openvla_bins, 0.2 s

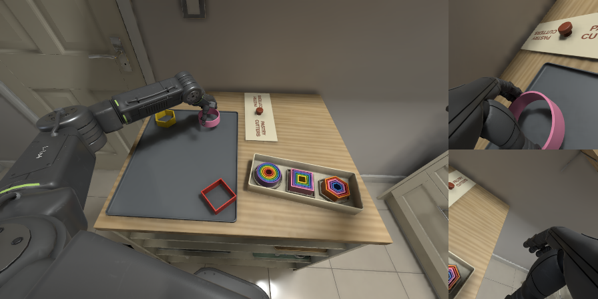R 409 -41 301, 0 63 77, 32 -73 60, 81, tips 13 -10 103, 18 89 104, 3 90 105, -11 90 102, -24 88 86. L -61 -137 721, 0 63 78, -39 72 -58, 79, tips 12 7 104, 20 -84 104, 5 -84 105, -8 -34 48, -18 -34 44. Base. Head 18 51. Camera 529, 0 -63 -77

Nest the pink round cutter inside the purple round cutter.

128 128 128 128 128 128 255 128 128 128 128 128 128 128 128 128 128 128 128 128 128 128 146 138 105 128 138 141 202 128 128 128 128 128 128 128 128 128 127 127 127 128 127 127 128 128 128 128 128
